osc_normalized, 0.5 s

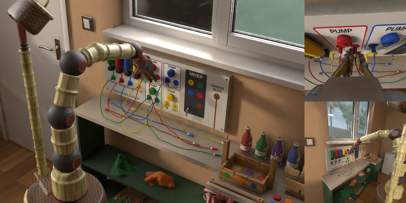R 652 250 265, 56 24 -79, 39 -92 0, 12. Base. Camera -512 -1530 1346, 47 73 -50, 84 -54 0

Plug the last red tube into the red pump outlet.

[0.027, 0.005, -0.009, 0.043, -0.153, 0.030, 0.91, 0.000, 0.000, 0.000]
